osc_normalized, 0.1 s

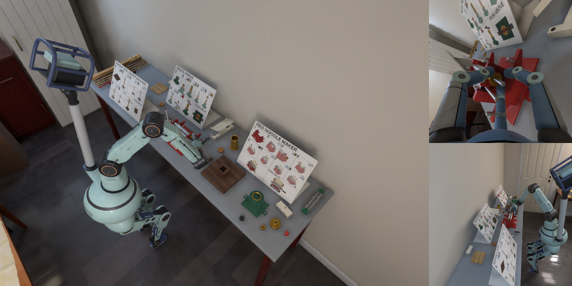R 456 -115 101, 50 82 -28, -8 -27 -96, 23, tips 0 -21 146, 13 8 145, -19 12 147. Base. Camera -225 -1060 1396, 44 48 -76, 73 -69 -2

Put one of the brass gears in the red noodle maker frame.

[0.000, 0.000, 0.000, 0.000, 0.000, 0.000, 0.73, 0.000, -0.012, 0.006, 0.000, 0.000, 0.000, -0.004, 0.014, 0.003, 0.000, 0.000, 0.000]
